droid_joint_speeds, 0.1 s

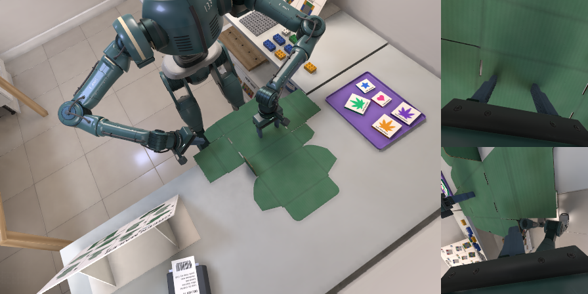R joints 51 72 -74 118 104 -50 30, 355 -184 851, 1 65 -76, 1 -76 -65, 0. L joints 72 27 -91 96 68 -81 71, 454 79 815, 9 0 -100, 0 -100 0, 72. Torso joints 381. Base. Camera 875 -247 1765, -44 11 -89, 51 85 -14

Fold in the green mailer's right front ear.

[-0.57, 0.26, -0.10, -0.06, 0.48, 0.49, -0.96, 1.00, 0.00, 0.00, 0.00, 0.00, 0.00, 0.00, 0.00, 0.35, 0.000, 0.000, 0.000, 0.00]
